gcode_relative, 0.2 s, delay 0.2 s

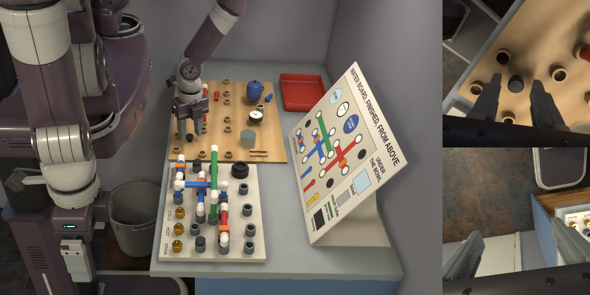R 94 -381 247, 0 0 -100, 0 100 0, 94. L 235 195 40, -1 -1 -100, 87 49 -1, 41. Base. Camera 278 -832 828, 4 77 -63, 100 -2 4

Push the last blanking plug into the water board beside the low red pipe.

T2 G91 G1 X-0.4 Y-0.3 Z-0.6
